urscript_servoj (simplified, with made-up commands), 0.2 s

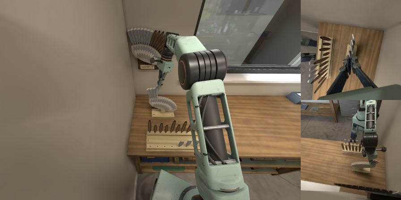R joints -34 44 -10 55 16 85 -112, 540 340 314, -12 12 -99, 68 73 0, 2. Torso joints 424. Base. Head 24 45. Camera -6 168 737, 65 29 -71, 41 -91 0
servoj([-0.5998, 0.7688, -0.1769, 0.9592, 0.2824, 1.4822, -1.9564])
rq_move(252)
set_torso([0.424])
set_base([0.000, 0.000, 0.0000])
set_head([0.4172, 0.7845])

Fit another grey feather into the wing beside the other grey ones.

servoj([-0.6003, 0.7676, -0.1763, 0.9678, 0.2817, 1.4736, -1.9573])
rq_move(255)
set_base([0.000, 0.000, -0.0001])
